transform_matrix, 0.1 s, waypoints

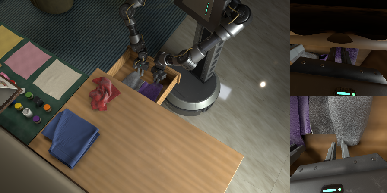R 461 -160 683, 23 11 -97, 42 -91 0, 17. L 421 -31 682, 26 2 -97, -5 100 0, 17. Base. Camera 1151 719 2482, -29 -35 -89, -74 67 -3
right matrix: 0.878 0.417 0.234 0.461 0.401 -0.909 0.112 -0.160 0.260 -0.004 -0.966 0.683; gripper: 0.017
left matrix: -0.965 -0.052 0.256 0.421 -0.050 0.999 0.016 -0.031 -0.256 0.002 -0.967 0.682; gripper: 0.017
base: 0.000 0.000 0.000

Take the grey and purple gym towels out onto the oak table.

right matrix: 0.877 0.418 0.235 0.463 0.404 -0.908 0.107 -0.163 0.258 0.001 -0.966 0.696; gripper: 0.032
left matrix: -0.965 -0.044 0.259 0.420 -0.044 0.999 0.007 -0.028 -0.259 -0.005 -0.966 0.697; gripper: 0.032
base: 0.000 0.000 -0.001
